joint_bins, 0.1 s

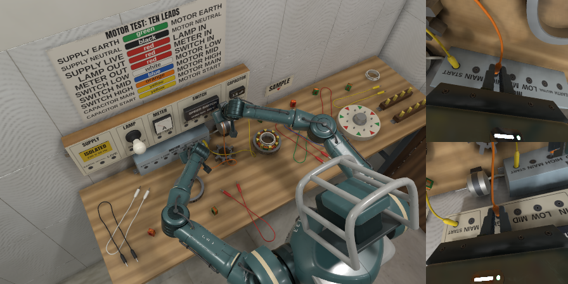R joints 102 0 -103 49 80 -67 54, 689 -5 195, 57 -1 -82, 1 100 0, 11. L joints 89 28 -102 74 63 -56 59, 669 161 61, 57 0 -82, -1 100 0, 12. Torso joints 368. Base. Camera -63 435 1288, 49 -27 -83, -49 -87 -1

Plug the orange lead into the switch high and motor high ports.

128 127 128 125 128 128 126 1 128 127 128 126 129 128 127 0 128 128 128 128
